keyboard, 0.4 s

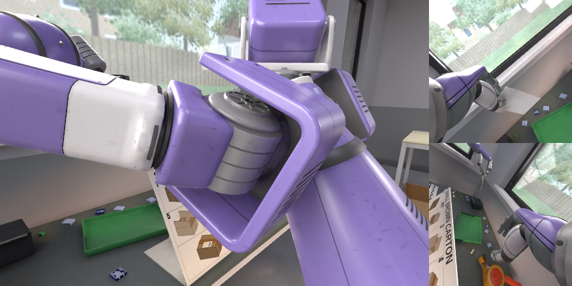R 4 136 901, -26 97 -3, -96 -26 -12, 45, tips 15 17 124, 21 76 125, 4 77 125, -12 77 122. L -336 83 637, -24 90 36, 45 43 -79, 0, tips 15 -40 123, 21 -51 125, 4 -51 125, -13 -47 121. Base. Camera 477, 0 22 98, 100 -2 0

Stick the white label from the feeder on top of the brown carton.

R> x1 L> d11 r11 w6 k1 e2 l2
